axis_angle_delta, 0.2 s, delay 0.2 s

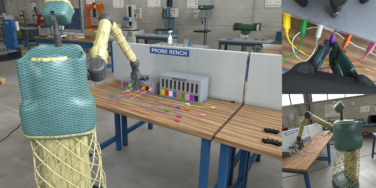R 682 -536 63, 6 -6 -100, -67 -74 0, 13. Base. Camera -1618 -339 774, 94 -10 -32, -11 -99 -2

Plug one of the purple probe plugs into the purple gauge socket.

position: 1.2 -1.2 0.0; rotation: -0.76 -0.64 -0.13 0.7; gripper: 0.0
base: 0.0 0.0 0.0
